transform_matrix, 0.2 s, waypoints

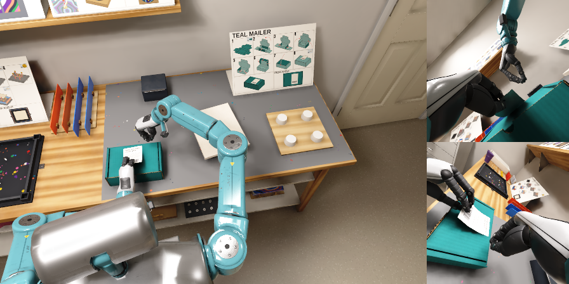R 645 -102 930, 0 0 -100, 47 88 0, 0, tips 14 42 124, 22 51 126, 4 51 125. L 565 -16 909, 87 -13 -47, -47 7 -88, 0, tips 15 -39 123, 21 -51 125, 4 -50 124. Base. Camera -95 -155 1887, 55 -16 -82, -28 -96 0
right matrix: -0.881 0.472 0.000 0.645 0.472 0.881 0.001 -0.102 0.000 0.001 -1.000 0.930; gripper: 0.000; thumb: 0.014 0.042 0.124; index: 0.022 0.051 0.126; middle: 0.004 0.051 0.125
left matrix: -0.143 -0.466 0.873 0.565 -0.990 0.066 -0.127 -0.016 0.002 -0.882 -0.471 0.909; gripper: 0.000; thumb: 0.015 -0.039 0.123; index: 0.021 -0.051 0.125; middle: 0.004 -0.050 0.124
base: 0.000 0.000 0.000

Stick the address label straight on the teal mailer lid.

right thumb: 0.014 0.044 0.123; index: 0.021 0.049 0.125
left thumb: 0.015 -0.045 0.121; index: 0.021 -0.047 0.123; middle: 0.005 -0.047 0.122
